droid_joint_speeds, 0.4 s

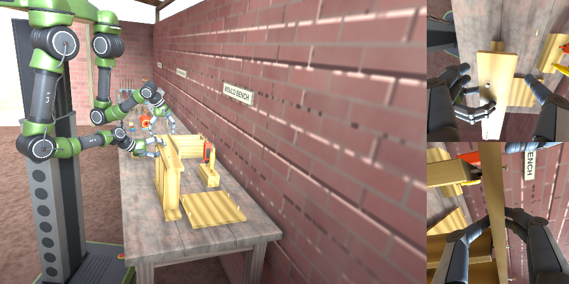R joints -59 -22 112 -35 -50 50, 407 77 268, 92 40 2, 0 -6 100, 11, tips 0 -14 144, 12 14 146, -12 14 146. L joints -16 -15 142 -24 -94 -150, 374 183 314, 1 0 -100, 92 38 1, 94, tips 0 56 145, 12 -55 146, -12 -56 146. Torso joints 749. Base. Camera 699 -1208 745, -3 95 -31, 100 6 8

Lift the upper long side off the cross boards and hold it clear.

[0.00, 0.00, 0.00, 0.00, 0.00, 0.00, 1.00, 0.000, 0.000, 0.000, 0.000, 0.000, 0.000, 0.000, 0.000, 0.000, -0.31, 0.46, -0.18, -0.23, -0.38, 0.03, 0.25, 0.000, 0.000, 0.000, 0.000, 0.000, 0.000, 0.000, 0.000, 0.000, 0.000, 0.000, 0.000, 0.000]
